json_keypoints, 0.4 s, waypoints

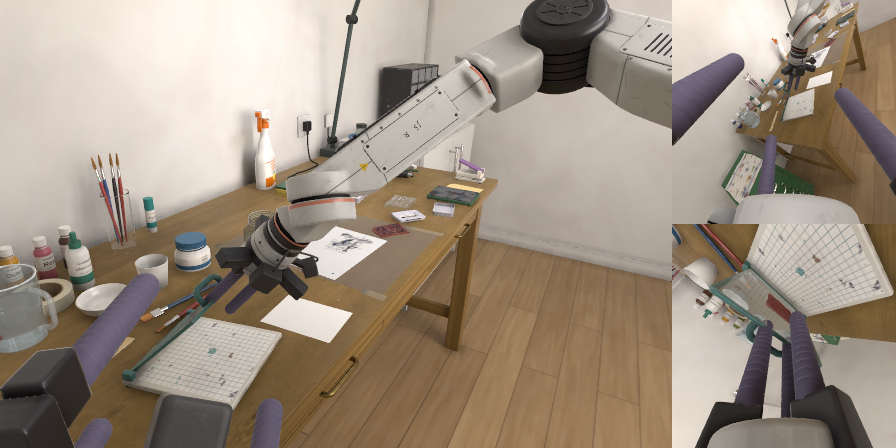R 791 -81 890, 64 17 -75, -72 -18 -66, 25. L 535 215 1072, 52 -85 -7, -80 -46 -38, 116. Camera 334 358 1280, 46 -80 -39, -86 -51 2
{"right": {"points": [713.8, -101.4, 979.7, 807.4, -77.3, 905.0, 774.7, -85.6, 875.0]}, "left": {"points": [472.4, 316.4, 1080.6, 480.8, 183.0, 1046.7, 589.8, 246.1, 1097.8]}}

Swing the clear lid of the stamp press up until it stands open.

{"right": {"points": [771.0, -87.3, 1021.9, 874.6, -60.9, 959.6, 833.8, -71.4, 916.5]}, "left": {"points": [472.2, 316.2, 1080.8, 480.5, 182.8, 1046.7, 589.5, 245.8, 1098.0]}}
